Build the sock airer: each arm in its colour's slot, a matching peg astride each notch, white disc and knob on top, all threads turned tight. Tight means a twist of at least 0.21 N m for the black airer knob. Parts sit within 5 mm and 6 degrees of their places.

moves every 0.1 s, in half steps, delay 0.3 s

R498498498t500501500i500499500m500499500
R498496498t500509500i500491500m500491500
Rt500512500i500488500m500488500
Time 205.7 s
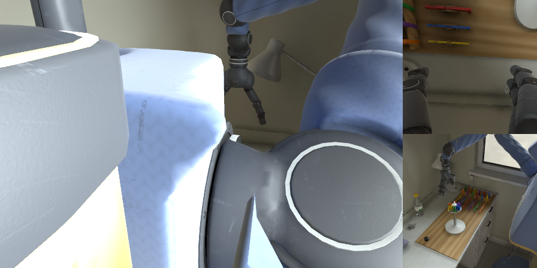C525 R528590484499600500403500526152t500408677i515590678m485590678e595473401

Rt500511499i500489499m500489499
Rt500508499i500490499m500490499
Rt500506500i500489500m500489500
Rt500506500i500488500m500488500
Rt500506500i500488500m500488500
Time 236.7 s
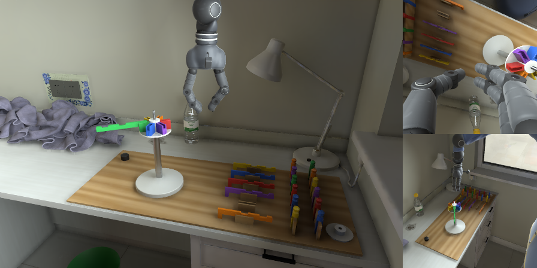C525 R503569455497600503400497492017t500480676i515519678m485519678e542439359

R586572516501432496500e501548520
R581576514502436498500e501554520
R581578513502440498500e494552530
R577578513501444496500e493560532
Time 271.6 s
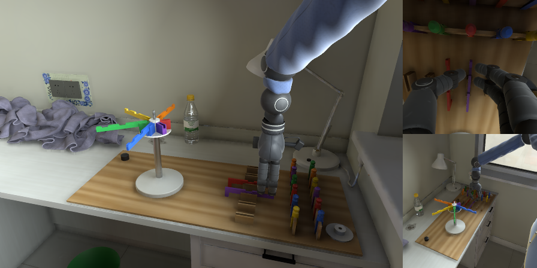C525 R546623427499600501474500404016t500480676i515518678m485518678e553477335

R498508498
hold
hold
Rt500504500i500496500m500496500
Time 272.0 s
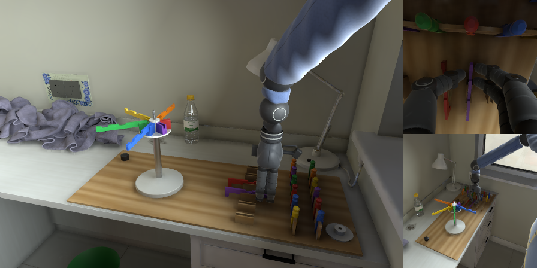C525 R545629427499600500474500404016t500480676i515518678m485518678e552479337

hold
Rt500504500i500496500m500495500
Rt500504500i500496500m500495500
Rt500504500i500496500m500499500
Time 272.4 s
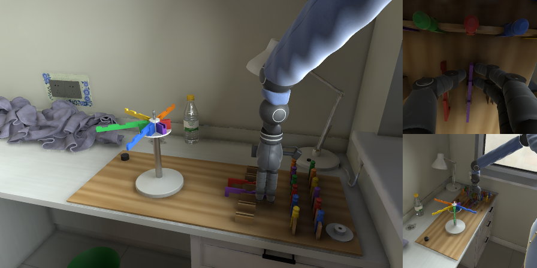C525 R545629427499600501474500404010t500483676i515516678m485516678e552479337

Rt500504501i500496501m500501500
Rt500499500i500501500m500499499
Rt500509495i500492496m500490496
Rt500520489i500483492m500481492
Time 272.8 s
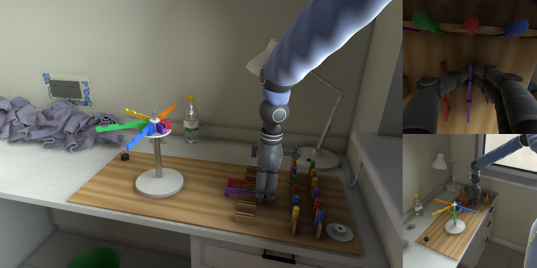C525 R545629427499600501474500403004t500487677i515513678m485514678e552479337

Rt500527484i500478489m500476489
Rt500524487i500480491m500479491
Rt500518491i500485493m500484493
Rt500517492m500485494
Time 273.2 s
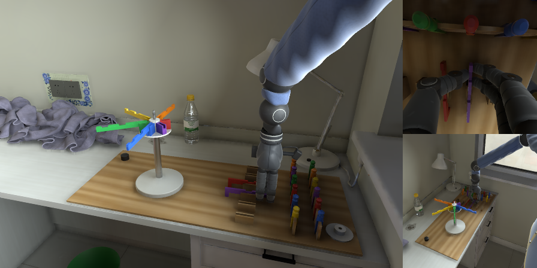C525 R545629427499600501474500403000t500489675i515511677m485512677e552479337

hold
Rt500520490i500483492m500482492
R498484498t500524487i500480490m500479490
R496460499t500525486i500479490m500478490
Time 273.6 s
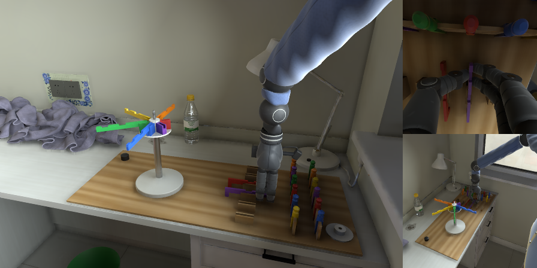C525 R545629427499600501474500403000t500489675i515511677m485512677e552479337

R489432498500502500500
R479406499500506500500t500523488i500480491m500480491
R463394498498510500500t500518491i500484493m500484493
R444390498497514503500t500521489i500482492m500482492e503464487
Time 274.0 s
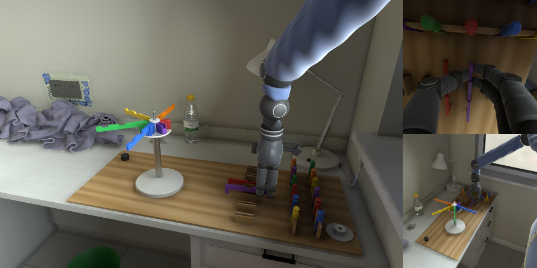C525 R545622427499600501473501404000t500489675i515511677m485511677e553476334

R432394497497520503500t500524487i500480490m500479490
R426396498497524503500t500525486i500479490m500478490
R423400497497526503500
R421400497495526503500e498472509
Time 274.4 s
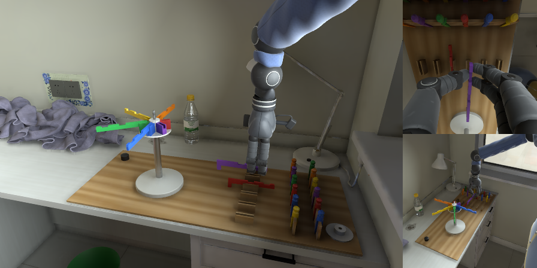C525 R537602427499600501466500406000t500489675i515511677m485511677e554471330

R419404496495526503500e495464515
R416404499495526503500
R413408497495526503500
R407412496495524503500
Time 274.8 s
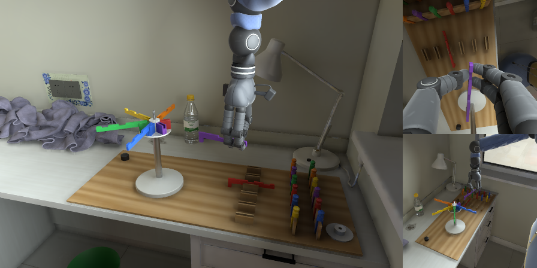C525 R519579426497600499447498415000t500489675i515511677m485511678e554463329

R401438498495522503500e488464540
R399478496496518501500e483452553
R416510499496512501500e483456551
R448532497e491488533
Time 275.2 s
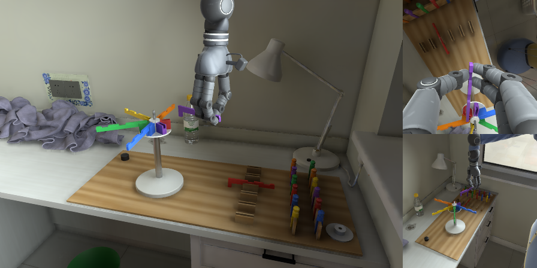C525 R503564426496600498434496425000t500489675i515511677m485511678e553458332

R479532497498502502500e498508511
R495516495
Rt500523488i500480491m500480491
Rt500518491i500484493m500484493
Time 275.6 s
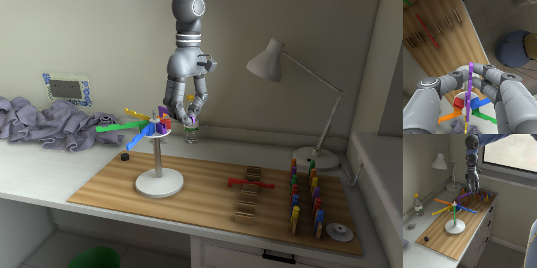C525 R489568425495600496429494430000t500489675i515511677m485511678e550451343

Rt500517492i500485493m500485493
hold
hold
R498498500
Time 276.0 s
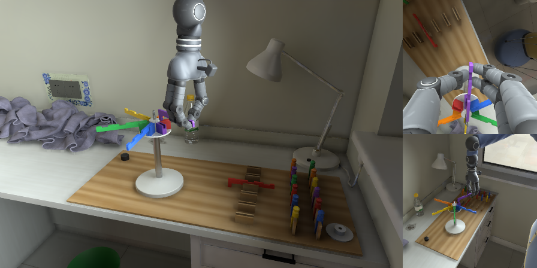C525 R489568425495600496429493430000t500489675i515511677m485511678e550451343

hold
hold
hold
R496502499
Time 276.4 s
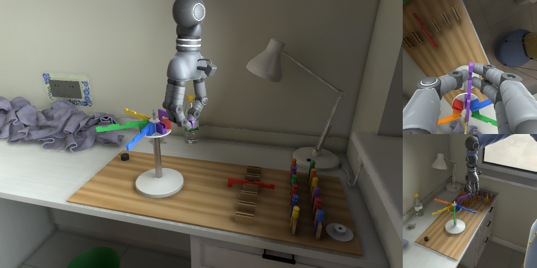C525 R489568425495600496429493430000t500489675i515511677m485511678e550451343

R496506499
R496510499
R498510498502500500500
R498512498
R495512497
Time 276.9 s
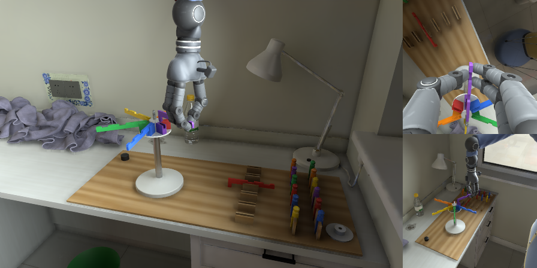C525 R488570426495600496429493430000t500489675i515511677m485511678e550452343

R494512499
R494512501
R494512501
R494514501498500498500
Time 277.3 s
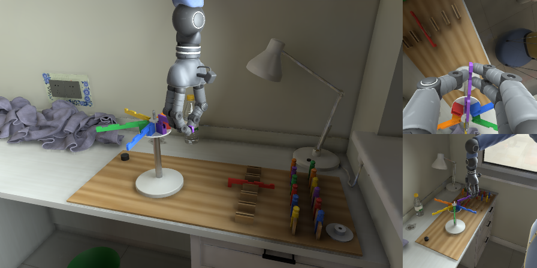C525 R488573426495600496429494430000t500489675i515511677m485511678e550453344

R496514499
R496512499
R498508498500500498500
R498506498
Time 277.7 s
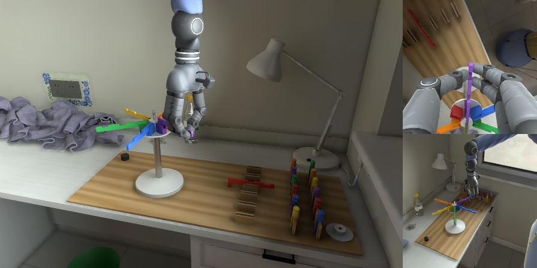C525 R488576426495600495429493430000t500489675i515511677m485511678e549454346

hold
R498500498
hold
hold
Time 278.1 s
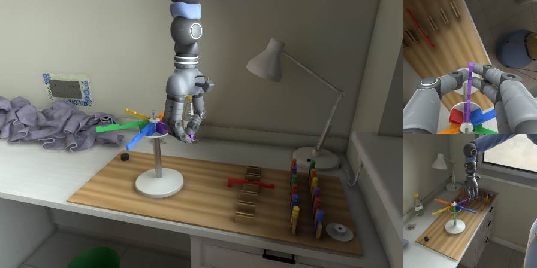C525 R488579426496600495429494430000t500489675i515511677m485511677e549455348

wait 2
Rt500509496i500492497m500492497
Rt500499500i500499500m500499500
Rt500499500i500501500m500501500
Rt500498500i500503500m500503500
Rt500497500i500504500m500504500
Rt500495500i500505500m500505500
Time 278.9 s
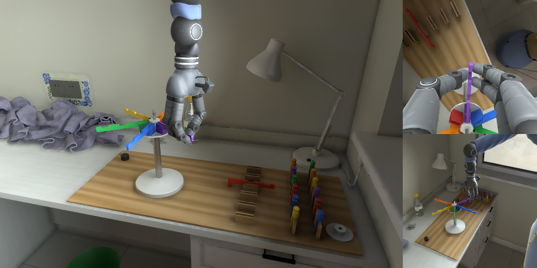C525 R488579426496600495429494430003t500487676i515512678m485512678e549456348

hold
Rt500497500m500503500
Rt500498501
Ri500501500
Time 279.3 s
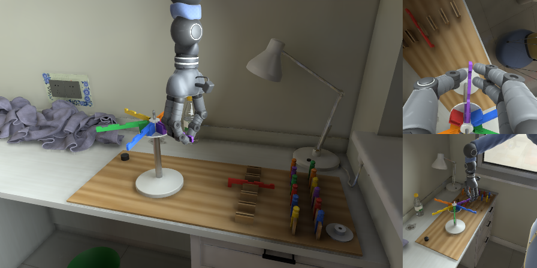C525 R488579426496600495429494430013t500482676i515517678m485517678e549456348

R498484498
R498462498
R513444503500496500500e502476483
R543436509500492500500e506476472
R573460514500488500500e509486465
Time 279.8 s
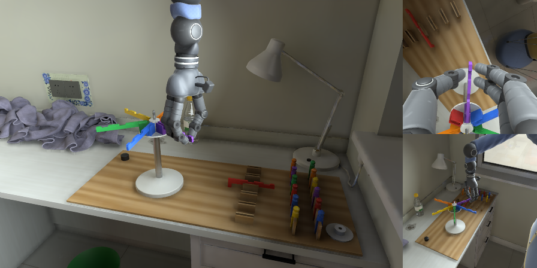C525 R488578426496600495429494430016t500480677i515519678m485519678e549455347

R592502518502484500500
R599542519502480498500
R595562522503478497500
R586574519503476497500
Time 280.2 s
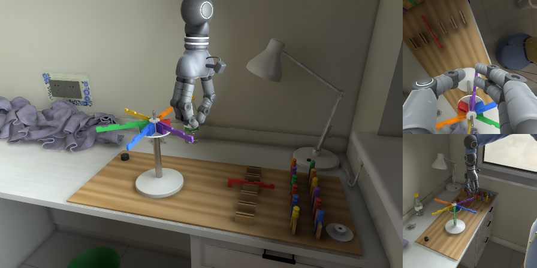C525 R496567428496600495433494426016t500480677i515519678m485519678e550451342

R584580516505474497500e504528499
R581580514505472497500e501526506
R581582514505474497500e500530510
R579586513505476497500e498536517
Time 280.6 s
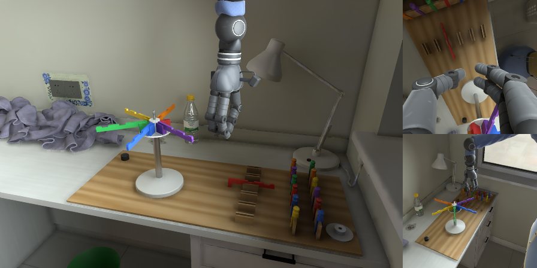C525 R519582433497600496447495415016t500480677i515519678m485519678e551457340

R577588513505476497500e495536524
R569588513505480497500e494540526
R558588512503484497500e491538535
R543576509503488497500e494546528
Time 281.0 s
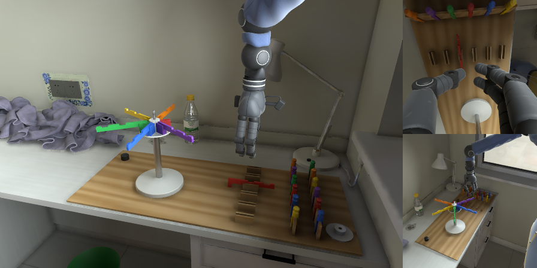C525 R537600437498600498464498407016t500480677i515519678m485519678e551463343

R524558505e495548515
R508540498e498546502
R500514498
hold
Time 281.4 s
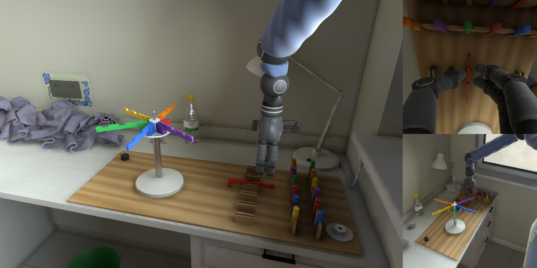C525 R548616440499600499473499404016t500480677i515519678m485519678e550469348

hold
hold
R496514501
R498528500
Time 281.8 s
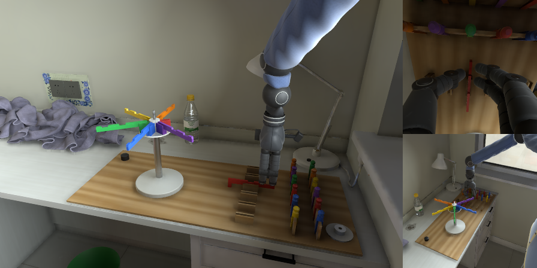C525 R549621439499600500474500403016t500480677i515519678m485519678e550474348

R498532498
R498526498
R496516499
hold
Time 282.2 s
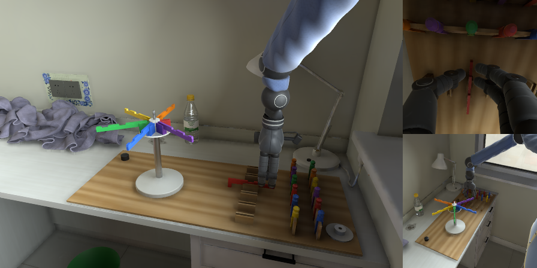C525 R549625440499600500474500403016t500480677i515519678m485519678e549476350

hold
Rt500505500i500496500m500496500
Rm500495500
Rt500505500i500496500m500495500
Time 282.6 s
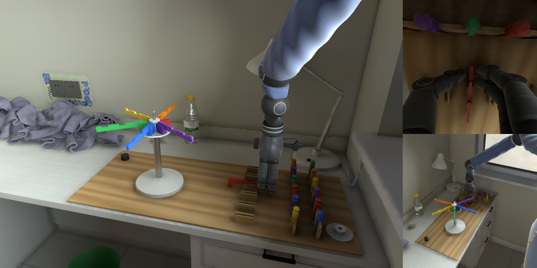C525 R549629440499600500474500403016t500480677i515519678m485519678e549478350

Rt500505500i500495500m500495500
Rt500505500m500495500
Rt500505500i500495500m500500499
Rt500506497i500496498m500495498
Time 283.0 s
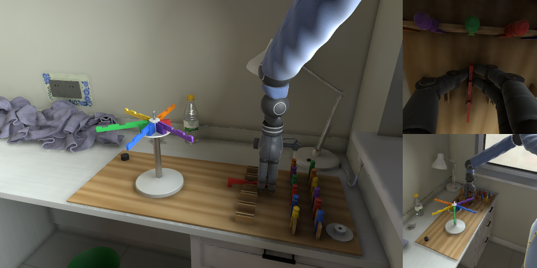C525 R549629440499600500474500403008t500485677i515515678m485515678e549478350

Rt500516491i500488494m500486494
Rt500526485i500480490m500478490
Rt500527484i500477489m500476489
hold
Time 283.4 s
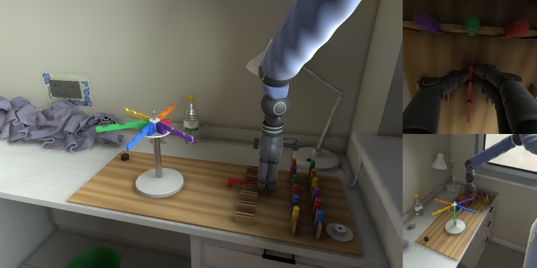C525 R549629440499600500474500403003t500488677i515513679m485514678e549478350

Rt500522488i500481491m500480491
Rt500518491i500484493m500483493
hold
hold
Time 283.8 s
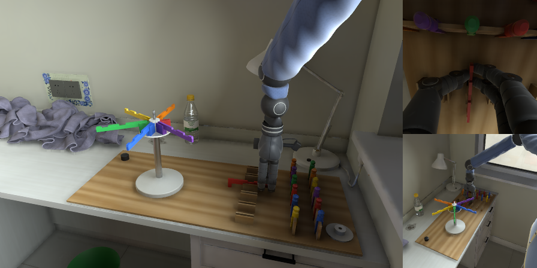C525 R549629440499600500474500403000t500490676i515512677m485512678e549478350

hold
hold
R500494498
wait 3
R498474498
R496446499
R486416503500496500500
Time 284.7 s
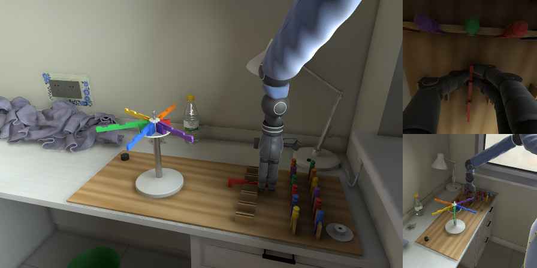C525 R549629440499600500474500403000t500490676i515512677m485512678e549478350

R474400510498492500500t500520490i500483492m500482492e501458496
R457392518498486498500t500522488i500481491m500480491e496452509
R444392523496482499500t500525486i500478490m500477489e494456518
R434394527496480501500t500526485i500477489m500476488e491456523
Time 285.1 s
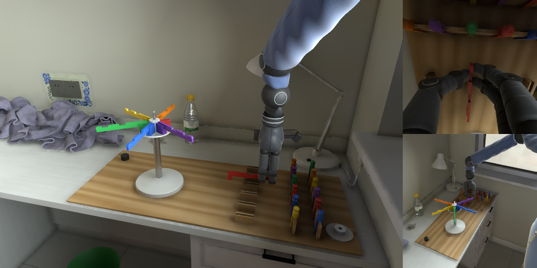C525 R548619440499600501475500403000t500490676i515512677m485512678e550473347

R431398530496478501500e488456529
R430402528494474501500e483456541
R429400530494472501500
R425402531494474501500
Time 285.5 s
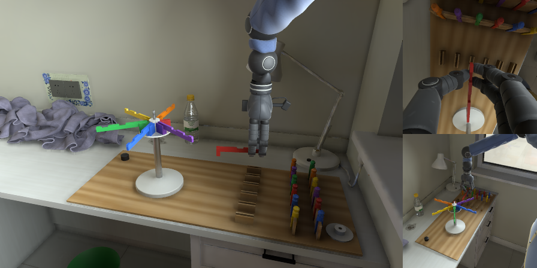C525 R538597444500600499487499401000t500490676i515512677m485512678e550463347

R421404532496474501500
R418410535496476501500
R414422536494478501500e465454561
R408456539496482501500e455448574
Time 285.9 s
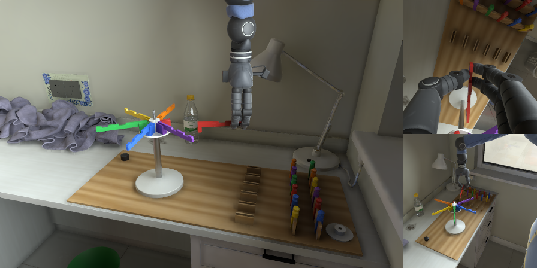C525 R524577451500600497505497400000t500490676i515512677m485512678e546453354

R414494536496486501500e457464571
R441524521498492500500e473496551
R471536509t500524487i500479490m500478490
R492524500t500525486m500478489
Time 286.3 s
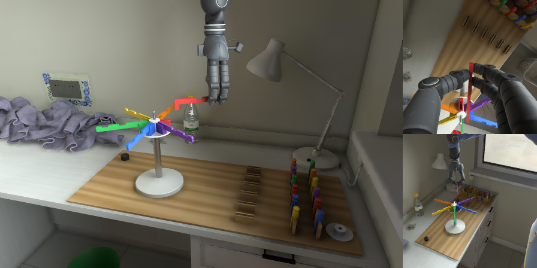C525 R506562458501600494521494402000t500490676i515512677m485512678e539442366

R498506498500500502500t500520490i500482492m500482492
Rt500518491i500484493m500483493
hold
hold
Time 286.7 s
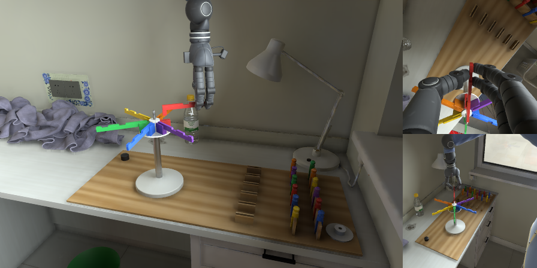C525 R498568462501600493525493403000t500490676i515512677m485512678e536442373

hold
R498504498
R497510497
R497512497
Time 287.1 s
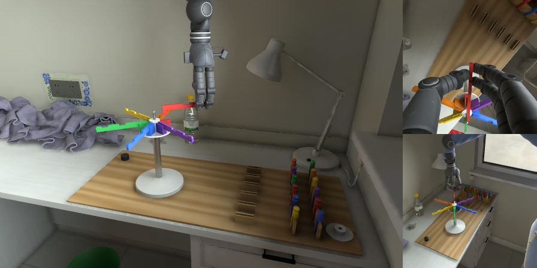C525 R498568462500600493525493403000t500490676i515512677m485512678e535442373

R498510498
R496510499
R495510497
R493510497
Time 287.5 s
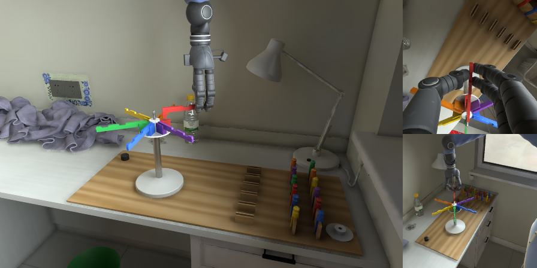C525 R498570462500600493525493403000t500490676i515512677m485512678e536444374

R493512497502500500500
R493514497502500498500
R495514497
R495512497502500498500
